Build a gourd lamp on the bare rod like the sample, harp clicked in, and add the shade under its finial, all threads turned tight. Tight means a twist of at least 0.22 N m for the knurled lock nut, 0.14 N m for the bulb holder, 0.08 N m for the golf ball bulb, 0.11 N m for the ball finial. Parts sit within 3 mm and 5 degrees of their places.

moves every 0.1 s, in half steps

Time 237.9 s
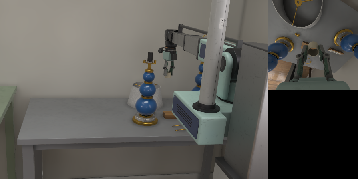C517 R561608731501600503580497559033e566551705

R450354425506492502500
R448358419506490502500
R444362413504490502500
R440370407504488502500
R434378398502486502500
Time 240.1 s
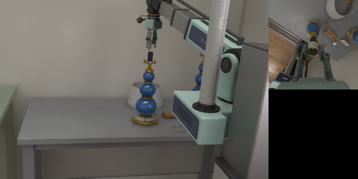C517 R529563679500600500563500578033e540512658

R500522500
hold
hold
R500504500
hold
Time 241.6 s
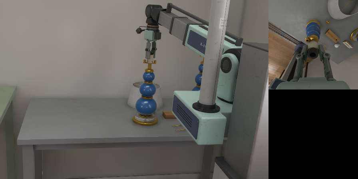C517 R529576679500600500563500578033e541524658

R500504500
hold
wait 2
R500502500498500498517
hold
hold
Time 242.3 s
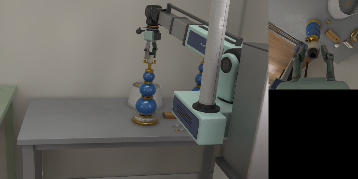C517 R529577679501600499563500578050e540524658

R500500500500500500500
R500496500
R500480500
R502460500500498500500
R502446500502492500500
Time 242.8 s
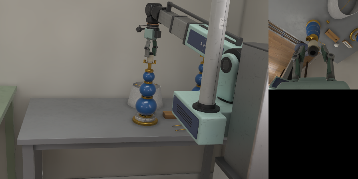C517 R529573679501600499562500578050e540522658

R506444500502480502500
R522454501506456502500
R542468501510432504500
R564480503512414502500
R582490506514402500503
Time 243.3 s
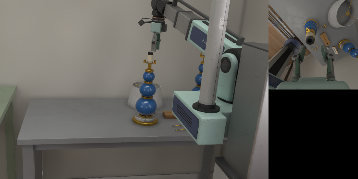C517 R536565679498600504528496596050e546515655

R594502512516396498500
R600512516516392494506
R602522520514390492500
R602532522512388488500
R601544524510388486500
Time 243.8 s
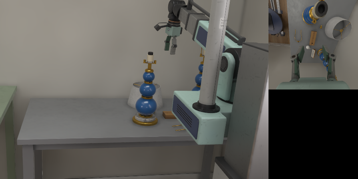C517 R557569683495599512454487588056e565518654

R599554526508388484504
R595564530506388482500
R589570532506386482500
R585580530504386482500
R583586530502386482503
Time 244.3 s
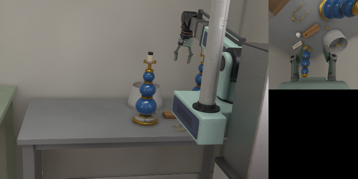C517 R575583690496599513404493528063e580529657

R581592530500386482500
R577598530498384482500
R573604528498382484500
R571610526496382486500
R567614524496382486500
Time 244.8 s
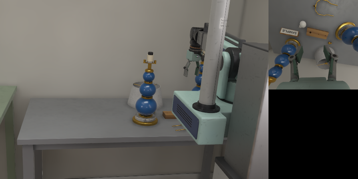C517 R591604696498600510414503449063e593546664

R566618522494382488500
R562622515494382488500
R558626511494382490500
R556628507494382492500
R552630503494384494500
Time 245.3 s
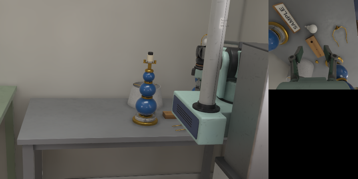C517 R603629699499600505479504402063e603567671

R546628499494388496500
R536620497494394496500
R524600495494412498500
R516576496496434498500
R508546498498460498500
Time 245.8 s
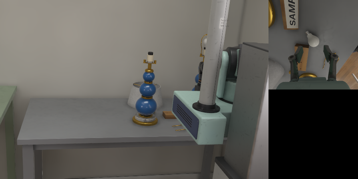C517 R609650698500600500542500409063e608586674

hold
R500508498
hold
hold
hold
R500516498
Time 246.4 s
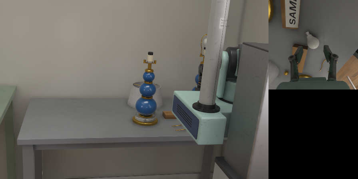C517 R609652698500600500546500411063e608589674

R500534498
R500552498
R500558500
R500552498
R500540500
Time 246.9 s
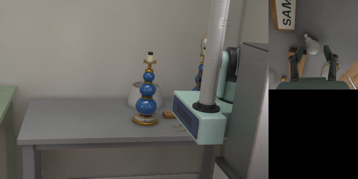C517 R609661698500600500546500411063e608597674

R500524500
hold
hold
hold
R500500500500500500477
hold
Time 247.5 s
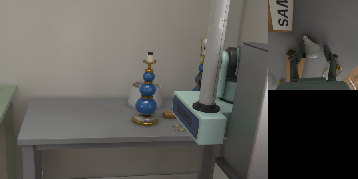C517 R609664698500600500546500411063e608599674

hold
hold
hold
R500500500500500500497
hold
hold
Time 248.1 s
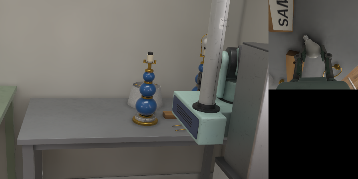C517 R609664698500600500546500411041e608599674

R500500500500500500496
R500500500500500500508
hold
hold
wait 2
R500482500
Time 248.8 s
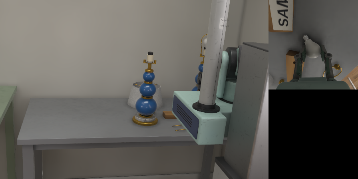C517 R609664698500600500546500411041e608599674

R498464500
R496440498502502502500
R488420494504506504500
R474394487508516512500
R456372481512526520500
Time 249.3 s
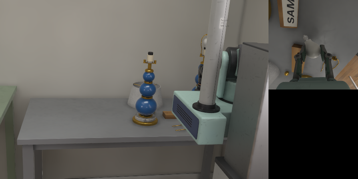C517 R608652697498600502543503410041e608588672

R441358475513534528500
R429352474513538534500
R421350474511540540500
R416350478507540544500
R414350482505538546500
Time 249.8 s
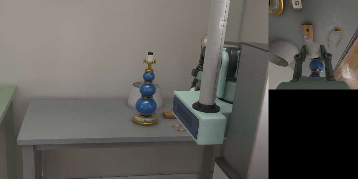C517 R594622692477596513516517403041e606565660

R410350484503536550500
R406352488499534554500
R402354488495532556500
R398358490489530558500
R392362490485526560500
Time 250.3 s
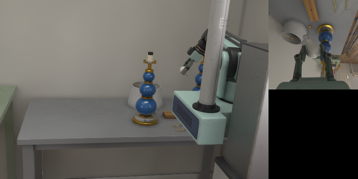C517 R575592689449583521486516402041e604546652

R384366487479520562500
R378372483475516561500
R370380479469510561500
R365392473463506561500
R363406467457500559500
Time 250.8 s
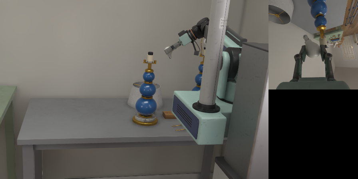C517 R550567685421560515474489404041e597536652

R367424465453496557500
R395448470453496549500
R426472478459496539500
R460488487473498525500
hold
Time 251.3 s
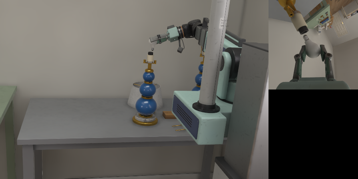C517 R531557679406535499484455412041e588539655

hold
hold
R500500502498500500500
hold
hold
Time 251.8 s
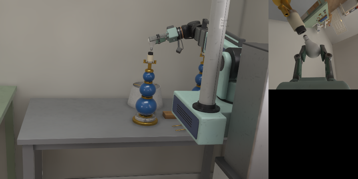C517 R530556679406533498485452413041e587540655

R500500500
R500504500
R498510498502500502500
R498516498502500504500
R498520500
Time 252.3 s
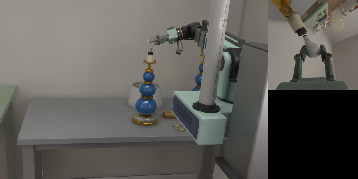C517 R530558679405532498486452413041e587541655

R500522500
R500522500
R500518500
hold
hold
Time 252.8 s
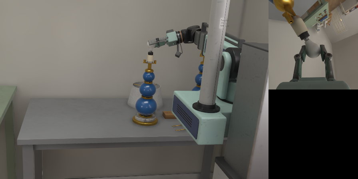C517 R530561679405531499486453413041e587545655

hold
R500506498500500498513
hold
hold
hold
R500498500500500490500
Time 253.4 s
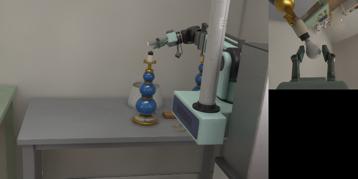C517 R530562679405531499486453413054e587545655

R502498502499500474500
R500498500499500454500
R500498500499500436500
R500496500500500424500
R502496502500500418500
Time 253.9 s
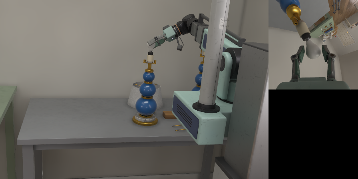C517 R530562679420560498472460413054e580532655

R500496502500500416500
R500496502502500414500
R500496502502500414500
R500496502502500414500
R498496502500502420500
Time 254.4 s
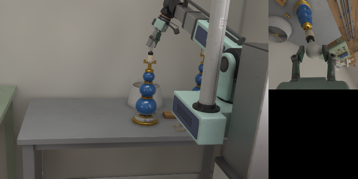C517 R529561679467594499455484412054e557514657

R498496502500502432500
R500498500499500450500
R500500500501500472500
R500500500500500486486
hold
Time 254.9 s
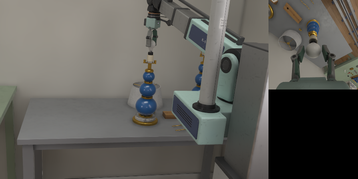C517 R529561679499600500451500413054e541511658

R500500500
hold
R500500500500500502495
hold
hold
